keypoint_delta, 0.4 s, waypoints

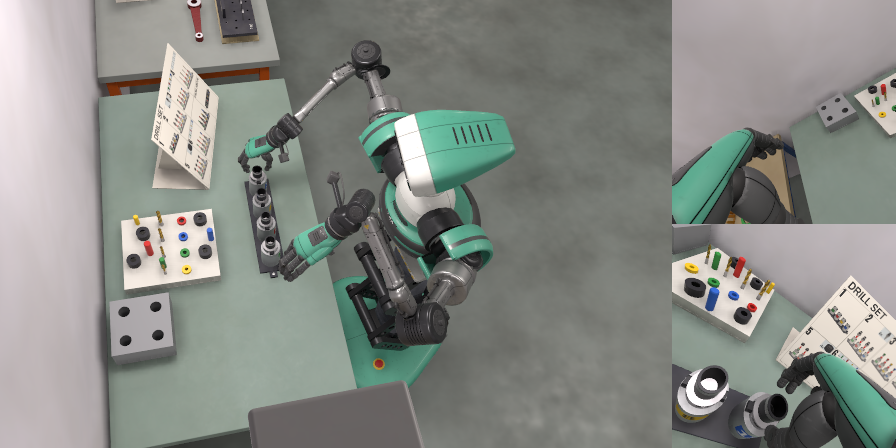R -128 1696 1244, 0 100 1, -100 0 -5, 46, tips 15 16 124, 24 77 125, 7 78 125, -10 40 64, -22 40 59. L 33 1294 697, 0 100 0, 92 0 38, 96, tips 15 12 123, 21 -106 124, 4 -106 125, -13 -107 122, -28 -104 102. Base. Camera 1834, 7 85 52, 100 -8 0

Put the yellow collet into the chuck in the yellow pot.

R500486500500500500500500500t500499500i500501501m500499500r500500501l500500500 L500500500501500499501500498 B500500500
